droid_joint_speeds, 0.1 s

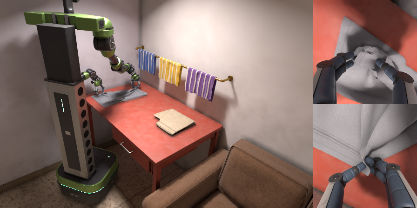R joints -10 41 35 -45 -87 -79, 663 -210 807, -6 -10 -99, -8 99 -9, 0, tips 0 -6 141, 12 8 144, -12 9 145. L joints -25 -15 113 -3 -60 -161, 389 57 810, -9 -14 -99, 98 -17 -6, 51, tips 0 35 146, 12 -33 147, -12 -34 147. Torso joints 657. Base. Camera -1262 -1049 1747, 84 26 -47, 32 -95 4

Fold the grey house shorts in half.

[0.00, 0.00, 0.01, 0.00, 0.00, 0.00, 1.00, 0.000, 0.000, 0.000, 0.000, 0.000, 0.000, 0.000, 0.000, 0.000, -0.02, -0.03, 0.04, -0.01, -0.01, 0.02, 0.52, 0.000, -0.010, 0.002, 0.000, 0.000, 0.000, 0.000, 0.000, 0.000, 0.000, 0.000, 0.000, 0.00]
